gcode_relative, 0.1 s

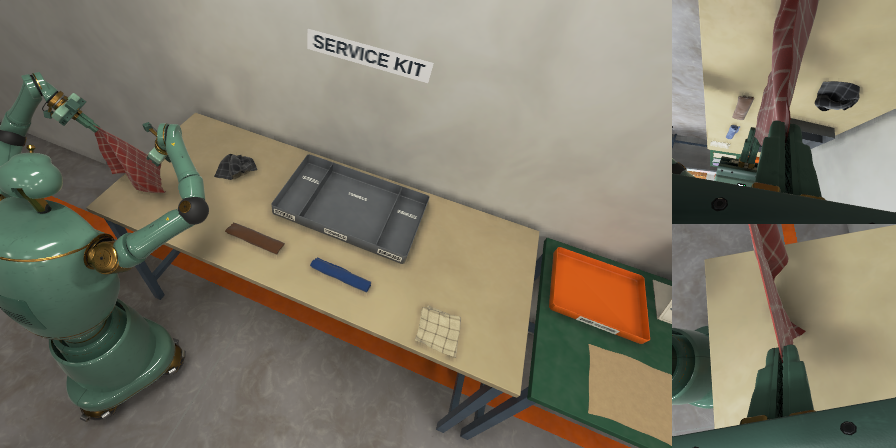R 520 -139 248, 6 57 -82, 100 -1 6, 2. L 514 102 326, 15 -65 -75, 99 14 7, 2. Base. Camera -287 -1095 1287, 60 17 -78, 35 -93 7

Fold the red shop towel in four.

T1 G91 G1 X-0.1 Y-0.7 Z6.9 A-3.9 B-0.2 C-0.3 S0.0
T2 G91 G1 X0.6 Y1.2 Z-2.9 A0.1 B-0.1 C-1.1 S0.1
